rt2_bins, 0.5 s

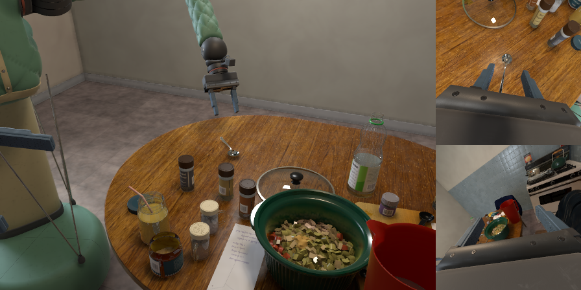R 931 -42 406, 66 74 -8, 72 -66 -22, 110. L 486 610 135, 60 -22 -77, -34 -94 0, 58. Camera 1339 -67 652, -69 52 -51, 60 80 -1

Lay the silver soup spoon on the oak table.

0 128 129 128 128 128 128 0 123 131 142 128 129 128 114
